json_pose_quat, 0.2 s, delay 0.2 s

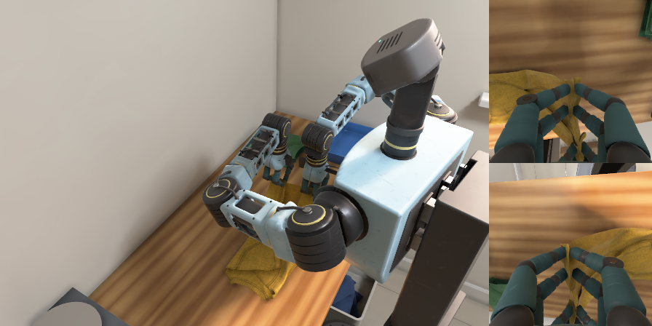R 309 -122 163, 2 -10 -100, -21 97 -10, 1, tips 18 -11 128, 19 6 127, -19 9 128, -19 -10 129. L 431 -90 162, 2 -9 -100, 10 -99 10, 1, tips 19 11 128, 19 -7 127, -19 -9 128, -19 10 128. Base. Camera -160 620 987, 56 -53 -63, -71 -70 -4
{"right": {"position": [0.309, -0.122, 0.163], "rotation": [0.003, -0.105, 0.993, -0.050], "gripper": 0.001, "thumb": [0.018, -0.011, 0.128], "index": [0.019, 0.006, 0.127], "middle": [-0.019, 0.009, 0.128], "ring": [-0.019, -0.010, 0.129]}, "left": {"position": [0.431, -0.090, 0.162], "rotation": [0.047, 0.997, 0.053, 0.010], "gripper": 0.001, "thumb": [0.019, 0.011, 0.128], "index": [0.019, -0.007, 0.127], "middle": [-0.019, -0.009, 0.128], "ring": [-0.019, 0.010, 0.128]}, "base": [0.000, 0.000, 0.000]}

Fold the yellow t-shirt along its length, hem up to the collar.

{"right": {"position": [0.303, -0.094, 0.162], "gripper": 0.000, "thumb": [0.018, 0.014, 0.113], "index": [0.019, -0.026, 0.101], "middle": [-0.019, -0.027, 0.100], "ring": [-0.019, 0.028, 0.099]}, "left": {"position": [0.425, -0.064, 0.162], "gripper": 0.000, "thumb": [0.019, -0.015, 0.112], "index": [0.019, 0.027, 0.101], "middle": [-0.019, 0.028, 0.099], "ring": [-0.019, -0.027, 0.099]}}
